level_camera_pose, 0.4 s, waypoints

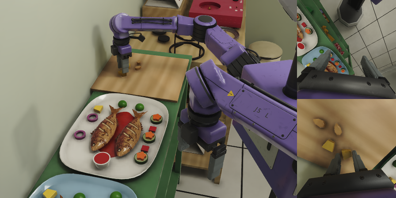R -115 794 1269, 0 100 0, 46 0 -89, 37. L 113 578 532, 0 100 0, 56 0 -83, 94. Base. Camera 844, 0 61 79, 100 0 0
R471698567500600500546500411037 L528645383500600500556500417094 B500500500

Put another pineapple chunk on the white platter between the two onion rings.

R472704567500600500546500411037
